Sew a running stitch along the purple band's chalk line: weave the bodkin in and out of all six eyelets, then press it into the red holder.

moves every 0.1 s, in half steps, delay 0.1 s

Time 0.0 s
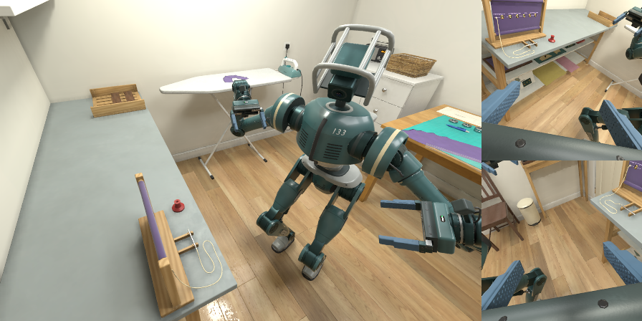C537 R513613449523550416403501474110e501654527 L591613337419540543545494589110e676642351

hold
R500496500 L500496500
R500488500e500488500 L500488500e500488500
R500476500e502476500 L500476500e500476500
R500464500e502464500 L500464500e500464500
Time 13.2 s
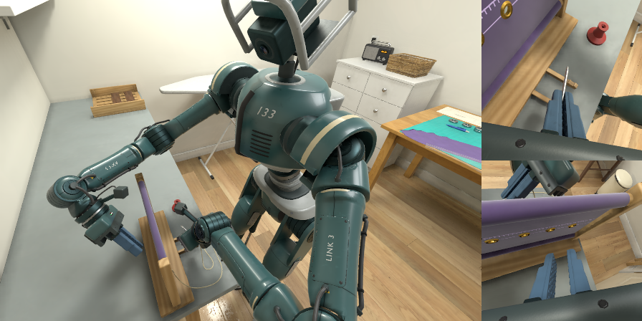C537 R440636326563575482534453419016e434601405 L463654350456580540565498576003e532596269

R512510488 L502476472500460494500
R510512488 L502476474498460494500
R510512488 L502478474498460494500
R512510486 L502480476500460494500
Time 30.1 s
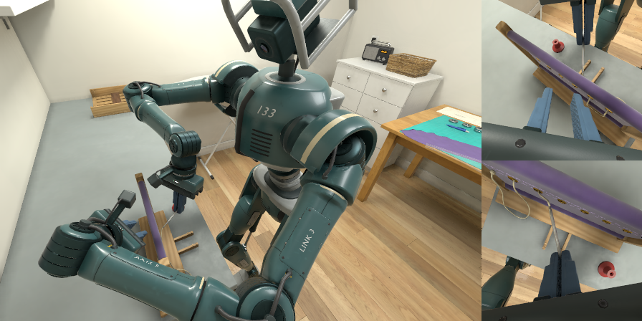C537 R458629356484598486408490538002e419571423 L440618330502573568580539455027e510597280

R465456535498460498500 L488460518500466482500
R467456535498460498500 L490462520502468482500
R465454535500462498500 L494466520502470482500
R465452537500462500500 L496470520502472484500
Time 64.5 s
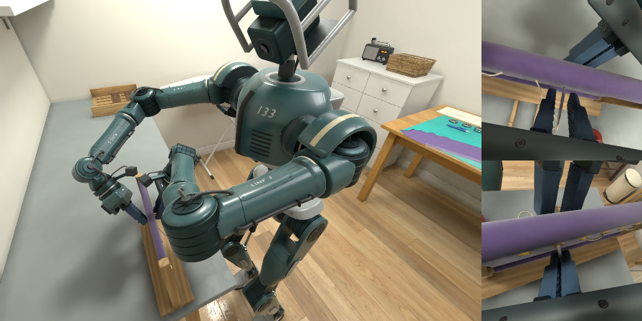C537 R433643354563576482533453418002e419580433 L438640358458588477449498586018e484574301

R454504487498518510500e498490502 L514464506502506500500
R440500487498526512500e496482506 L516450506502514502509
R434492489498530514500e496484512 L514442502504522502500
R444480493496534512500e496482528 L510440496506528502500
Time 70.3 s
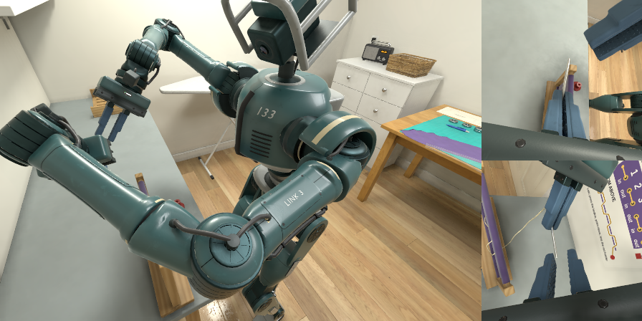C537 R421574361464571440430437467017e433533469 L421585345486576564593487536003e496566284

R520534510494534484500e500486482 L490544508498534522500
R522538510494536484500 L488544508500534520500
R524536510494536484500 L488544510500534522500
R524538508494536484500 L490544510500532522500
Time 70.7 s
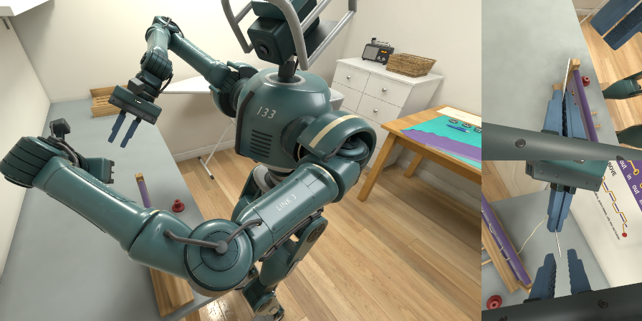C537 R425580363457572446418443489017e433531466 L419595347491574566599503511003e493573287

R524538508494536484500 L490544510498534522500
R522538510494536484500 L488544508498534522500
R522536510494536482500e495490462 L488544508500534522500
R524538510494536482500 L490544508500532520500
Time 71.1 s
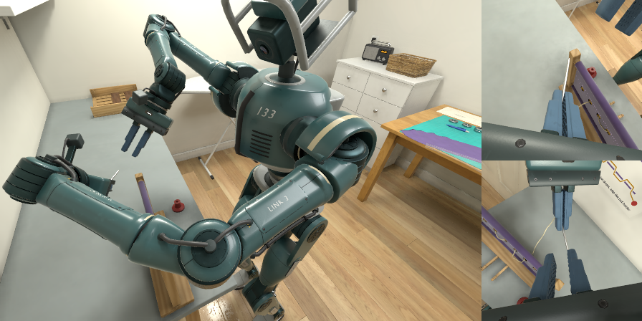C537 R430588365452575455413453514017e431530459 L417604349496573568597519486003e490578292

R524536508496536484500 L490544508498532520500
R526538510494536484500 L490546510498534522500
R524540510494536484500 L488544508500534522500
R524546510494536484500 L488546508500534522500
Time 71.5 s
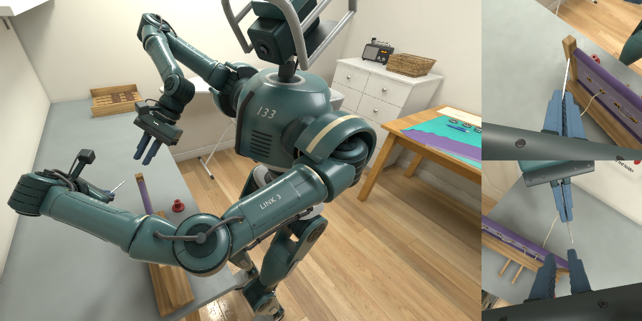C537 R436596367451579464415465539017e429529450 L415614351502573568587533463003e487582298

R522554510494536484500e489512454 L490546508498534522500
R516570514494534484500e485526456 L494546508498532522500
R512588516496534484500e477544454 L498548508498534522500
R508602516496532486500e473560454 L504552508500532522500
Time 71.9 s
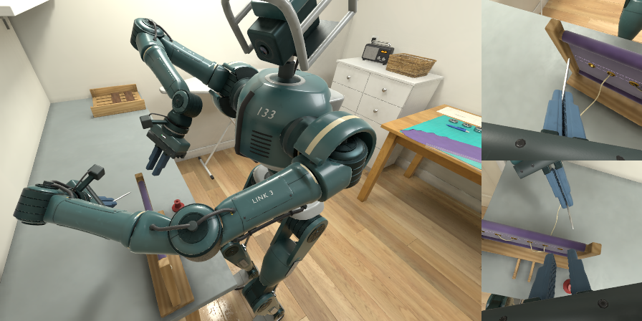C537 R440608370452584473425476562017e426532441 L413624353507574567569545443003e483585305

R506608514494530486500e473572460 L510552508500532520500
R500604510494524488500e477574470 L512546506500526516500
R494596506496518492500e482570478 L512536506498520514500
R490580502498512496500e488560482 L508524504498514508500
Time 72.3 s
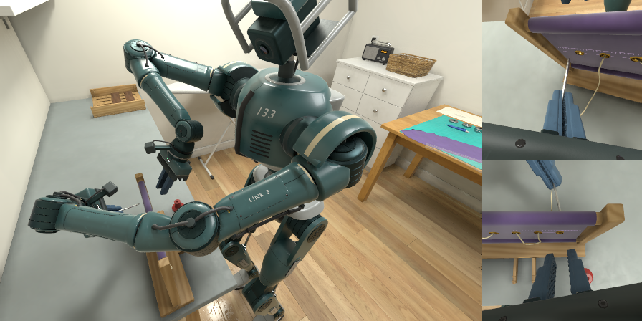C537 R441630373455587480438486577017e421546432 L415634354512575565547553430003e483588310

R488562498500506498500e492544488 L504512502500508504500
R488538496
R492522496
hold
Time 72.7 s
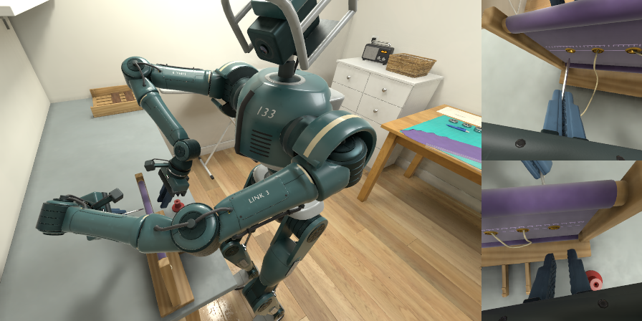C537 R439644372456588482442487581017e419556429 L416638355513576564540555427003e483590310

R500502500
hold
hold
R496498498500500500497 L504500502
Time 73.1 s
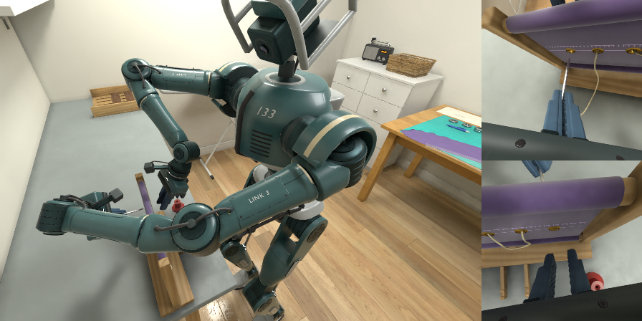C537 R439645372456588482442487581017e419557429 L416637355513576564540555427003e483590310

R492496494 L508502506
R488496490 L512504510
R486496488 L516504512
R486496490 L522506516
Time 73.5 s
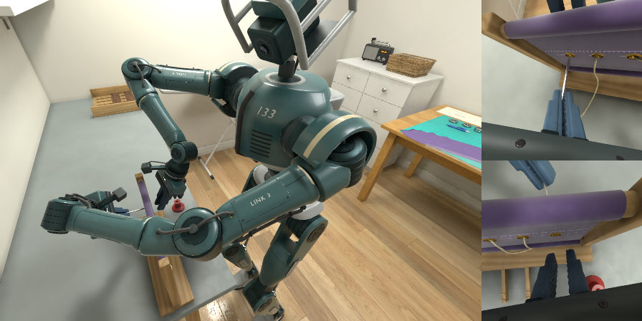C537 R437644371456588482442487581014e419556429 L417638356513576564540555427003e484591308

R488496490 L528508520
R492498494 L528508522
L526508520
R498500500 L524506518
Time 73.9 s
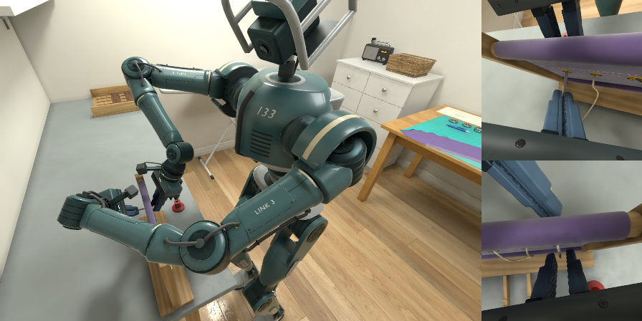C537 R435644369456588482442487581014e419556430 L423640360513576564540555426003e487594304

L520504514
L512502508
hold
hold
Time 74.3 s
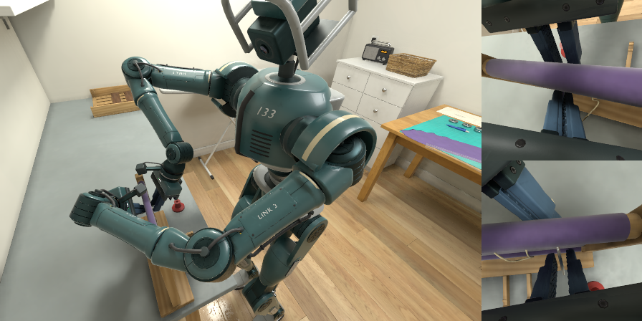C537 R434644369456588482442487581014e419556430 L426640363513576564540555427003e490596302

R500500500500500500486
hold
hold
hold
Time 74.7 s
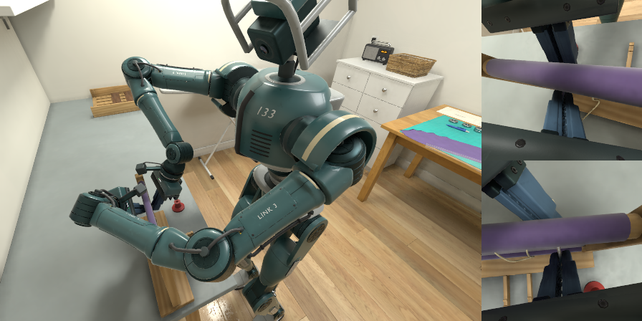C537 R434643369456588482442488581003e419556430 L426640363513576564540555427003e490596302

hold
hold
L500500500500500500515
hold
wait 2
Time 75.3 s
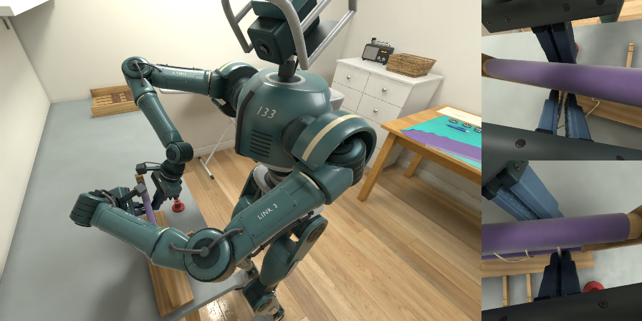C537 R434644369456588482442487581002e419556430 L426640363513576564540555427015e490596302

R504500502500498498500 L500496496
R510500508504496496500 L498490492
R520498518508494492500e500484508 L496480486500498500500
R531496531512488486500 L496466480502496498500
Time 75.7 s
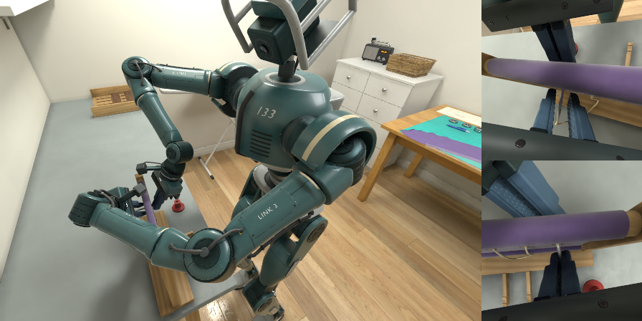C537 R435644370458589483441487580002e419556431 L426640362513576564540555427018e490596301

R539490543516482482500 L496452478504488496509
R541484553520480480500 L494442484506480492500
R529478556520476482500 L494438492510474490500
R511468552514472486500 L496436500512470488500
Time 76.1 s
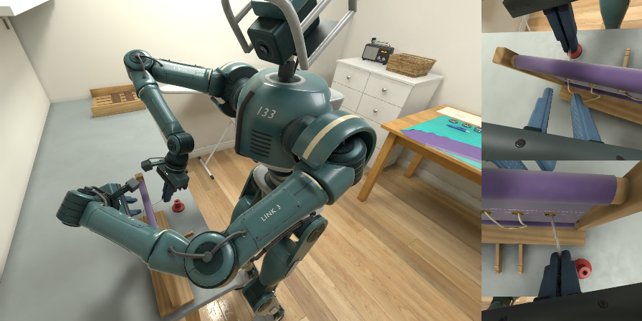C537 R443642378471595489430487571002e420551437 L425630358509574567548555432027e491593297

R493462544508468490500e514484588 L496438502512466486500
R477458538504464494500e518498606 L496438504514464486500e517484470
R467458535500460496500e524514612 L496440504514466486500e518484472
R465458535498460496500e532516609 L498444502512468488500
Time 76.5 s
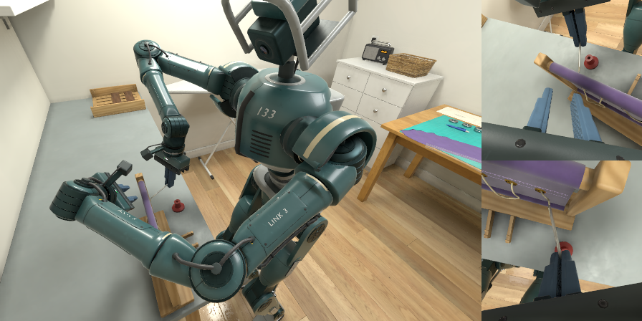C537 R442634388481598490415489552002e422547455 L424617358499567574567555451027e494590291

R465456535498460498500e540506595 L500452504510472490500
R465456533500460498500 L504464504508478492500
R465456533500458498500 L508476504508482492500
R465458535498458496500 L510484504506486494500
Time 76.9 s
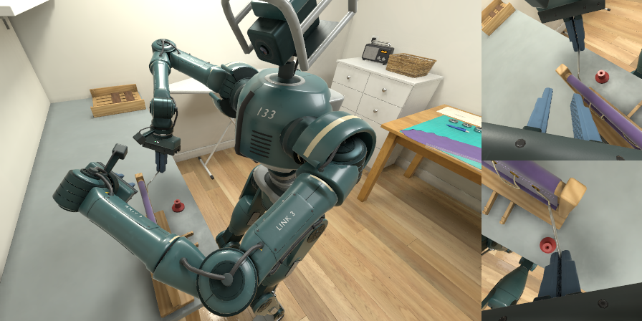C537 R435625395487598483404492525002e430549476 L424607359488563577580552470027e498588286

R465456535498460498500 L512488506506488496500
R465452535500460500500 L514488506504488496500
R463446537502462504500 L514490504504488496500
R461438539502462510500 L512490504504488496500
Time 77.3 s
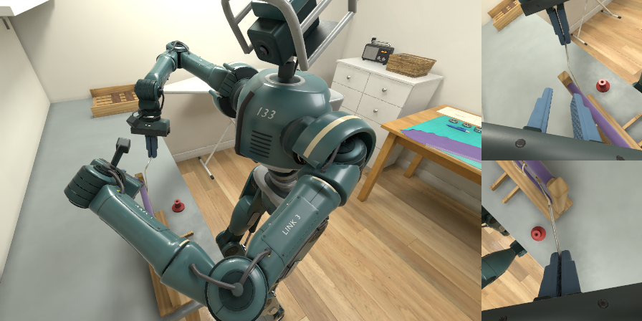C537 R427615402495598479400494496002e438553488 L426604360482560578584550481027e501588283

R461432541502464514500 L512490504506488494500
R461426541502464518500 L514488506506488494500
R459422541502466520500 L514488504504488496500
R459420541502466522500 L512488504504488496500
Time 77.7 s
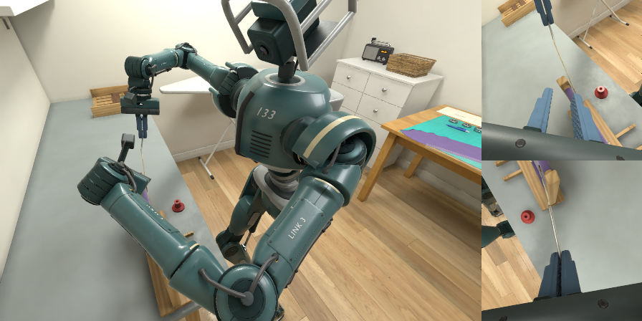C537 R419601411492597478406485470002e444556495 L429601361477558578588547491027e504588280

R459420541502466522500 L512490504504488496500
R459420539502466522500e514492510 L512490506504488496500
R463428537502470518500 L512488504504488496500
R471440531502476516500 L514488504506488494500
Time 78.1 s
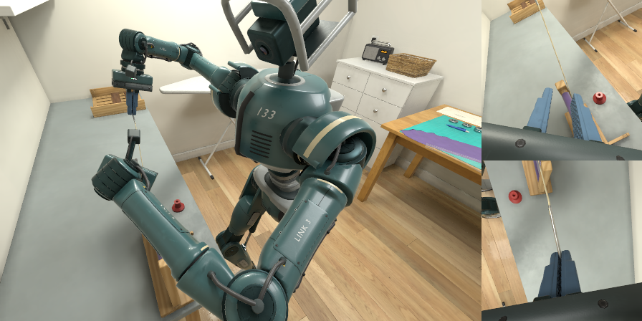C537 R410584419482595476420472447002e447556498 L431599362471557577589545500027e507587278

R480462518502484510500 L510492504504492496500
R490482508 L504496502502496498500
R498496502500498502500
hold
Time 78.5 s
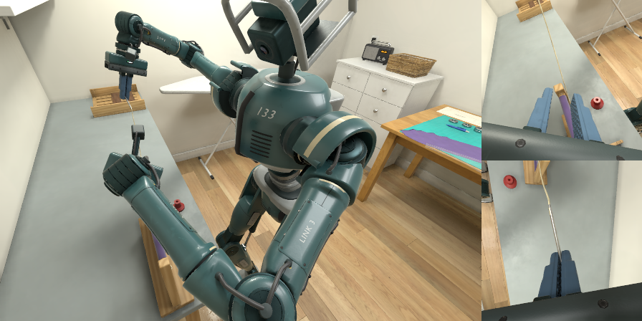C537 R405575424478594474429467438002e448555498 L433597363468555577590543507027e509587276

hold
R500500498500498498500 L506496502502496498500
R502500494498496494500 L510490504504490496500
R510506484494492488500 L514488504504488496500
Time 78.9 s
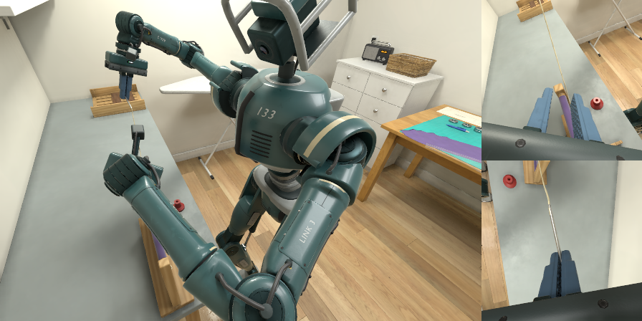C537 R405575424478594474430466437002e448555498 L434597363467555577590542508027e509587276

R520514472490490480500 L514488504504488496500
R527524462486488474500 L512488504504488496500
R533528457483488468500 L512490504504488494500
R535528455483486466500 L512490504504488494500
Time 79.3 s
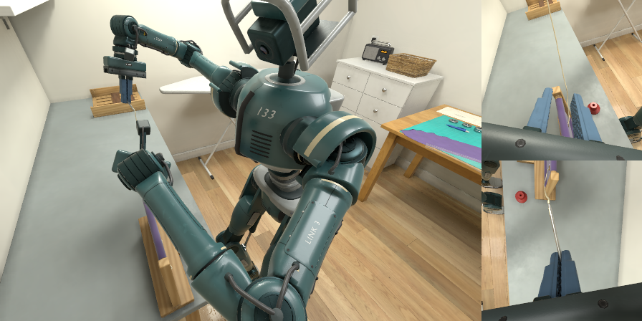C537 R409578418493594467430471434002e447555497 L436594363462554575590539518027e511585274

R535526453483486466500 L512488504504488496500
R533526453483486466500 L512488504504488496500
R533526455483486466500 L514488504504488496500
R533526455483486466500 L514490504504488496500
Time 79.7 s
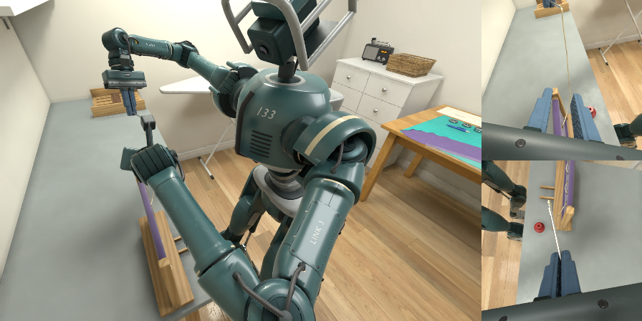C537 R416583409520588457431481430002e444555494 L439592364457553573590535527027e513583272

R535524455481486466500e482494480 L512490504506488496500
R535524455481486466500e480496478 L512488504506488494500
R533522457483488468500 L512488504504488494500
R533524457483486466500 L514490504504488496500
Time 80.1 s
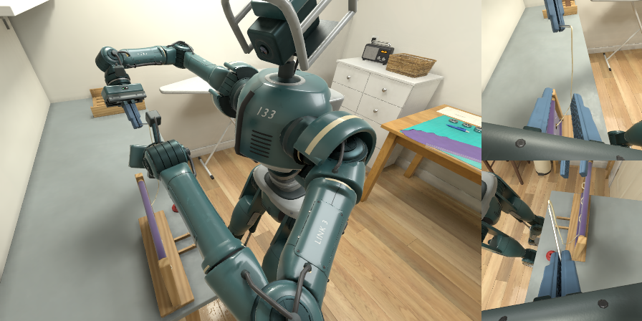C537 R424589399545574450435489425002e440554490 L442589365452552571588531536027e515581271

R533524457483486466500 L514490502504488496500
R531522457483486466500 L512488502504488496500
R531520459483486466500 L512488504504488494500
R531522459483486466500 L514490504504488494500
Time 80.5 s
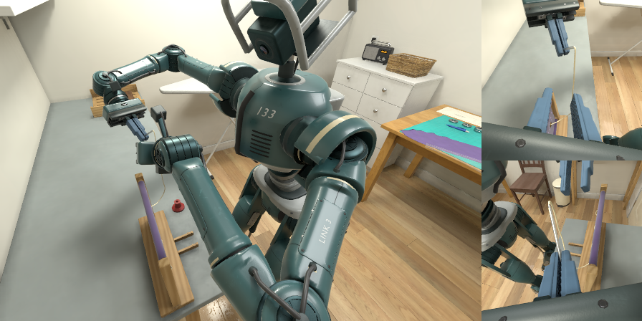C537 R431594390566554448440495420002e433556483 L444587366447552568585527545027e516579270

R531522457483486466500 L512490504504488496500
R529520459483488466500 L506494508504488498500e496490500
R527518462483488468500e473526450 L498500516504492498500
R523516470486490474500 L488512524502496498500
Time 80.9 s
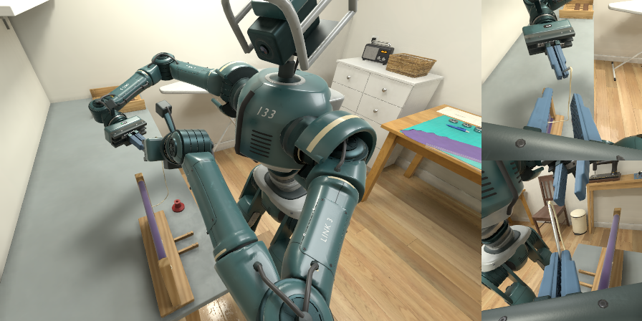C537 R438598381582529450448499414002e426562473 L446585367443551564581523554027e516578270

R518512476490492480500 L478520528500498498500
R510508488496496488500 L478520526500498498500
R504504496498498496500 L480516522
R502500498 L488510512
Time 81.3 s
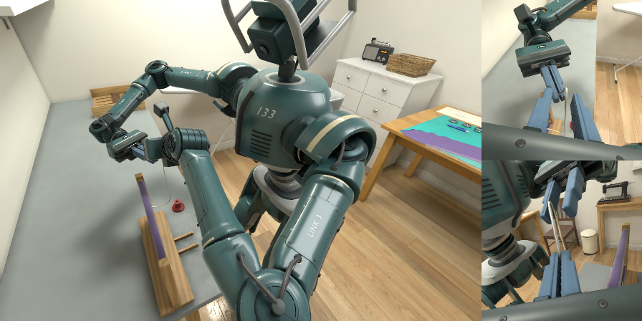C537 R441601376588512454453500412002e423566466 L443588372442552563580521556027e510579274

R500500498500500500500 L494506506
R500500500
hold
hold
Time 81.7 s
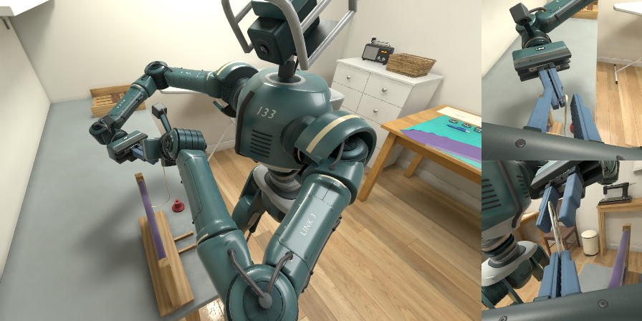C537 R442601376588512454453500411002e423567465 L441590374442552563580521556027e508580275

hold
hold
L498502502500500500489
L494506506
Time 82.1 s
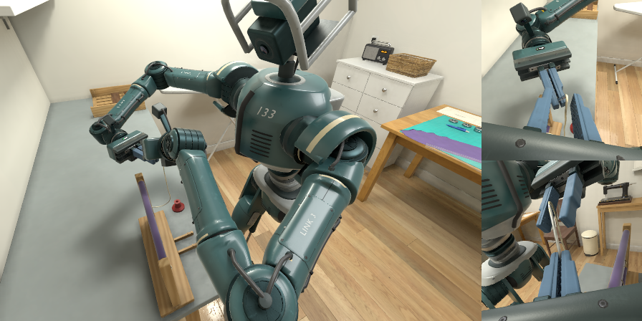C537 R441601376588512454453500412002e423567465 L441590374442552563580521556027e508580275

L492508508
L494506506
L496504504
hold
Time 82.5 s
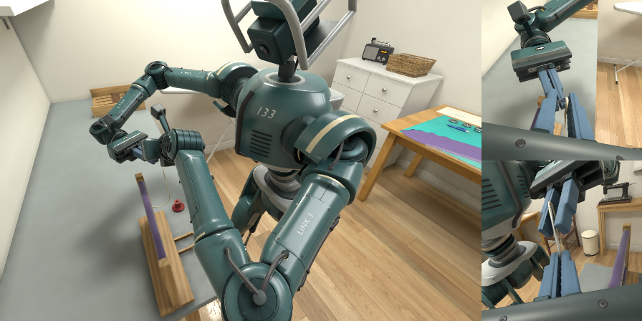C537 R441601376588512454453500412002e423567465 L440591375442552563580521556016e507581276

L500500500
L500498500502500502485
hold
L500500500500500500500
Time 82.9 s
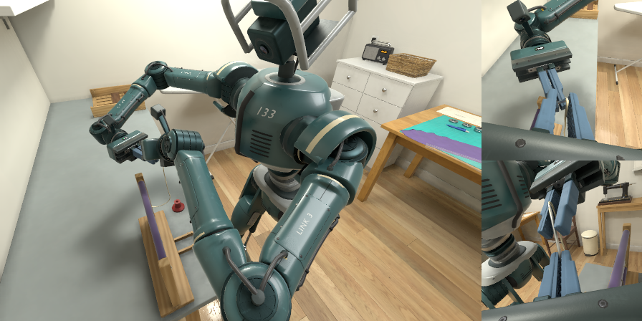C537 R441601376588512454453500412002e423567465 L440591376442551563580522556016e506582277

hold
hold
hold
R500500500500498502515
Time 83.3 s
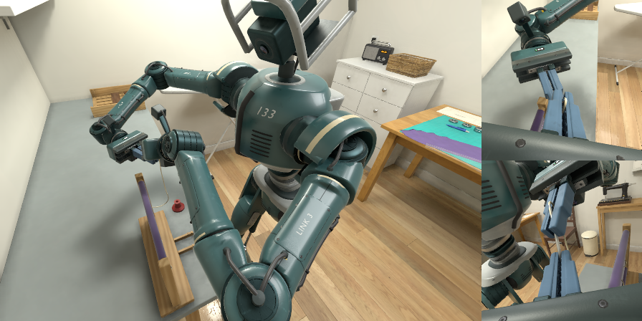C537 R441601376588511453453500412002e423567465 L440591376441551563580522556003e507582277

hold
hold
hold
hold
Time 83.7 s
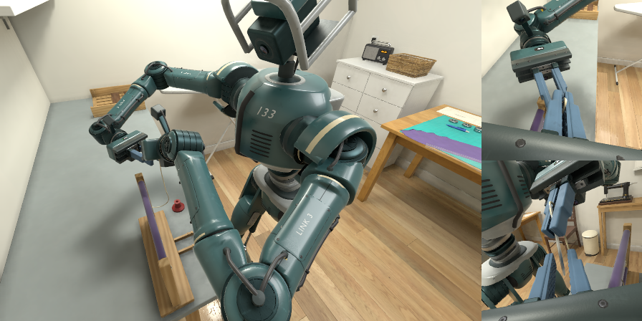C537 R441601376588512454454500411017e423567465 L440591375442551563580522556003e506582277

R494498502
R486498508
R474498516500502500500 L500506502500498498500
R464500525500504500513 L500516506500496496500
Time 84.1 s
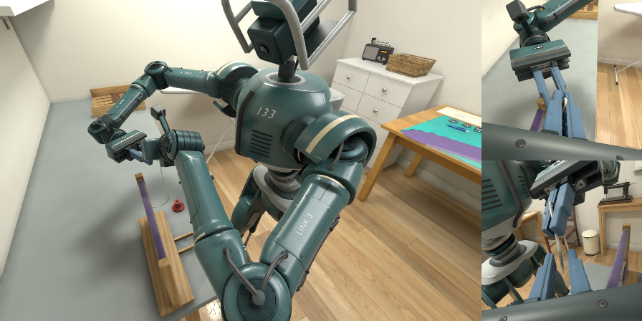C537 R440600377588512454454500411017e423567465 L440591375442551563580522556003e506582277

R465508531502508502500 L502536514498492490500
R473520536506516504500 L502558522496486484500
R487536542508524506500 L501582532494478480500
R497546546510532508500 L503598538492474476500e459542553
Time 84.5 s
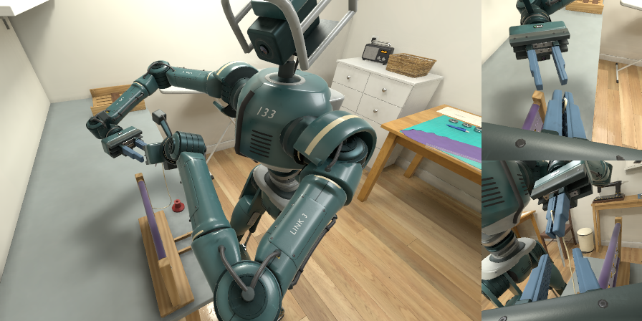C537 R433602383585514449448501415030e425567470 L440599378442556559578517561003e504585280

R505554548512534510500e549500579 L503604540492472472500e459542559
R509560550512536510520e557500579 L505606540492472472500e463548565
R511568548512536510500 L505604538494474474500e473550564
R511578546512538510500 L505602534494476476500e481548562
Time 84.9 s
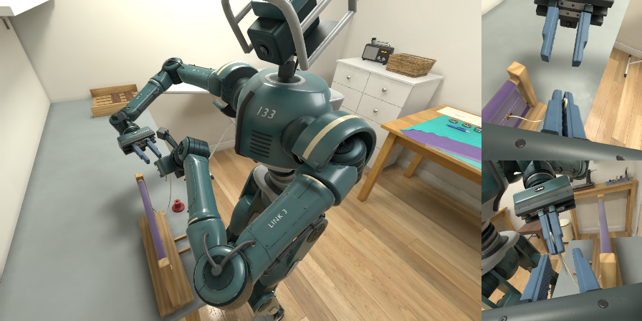C537 R434613393569524431429503430033e435568487 L440620386443570544566507574003e495595292

R513586546512538510500 L504592526494480482500e491542550
R515592546512536510500 L504580518496486488500
R515590544512534510500 L502558510498494494500
R513582540512530508500 L500540504
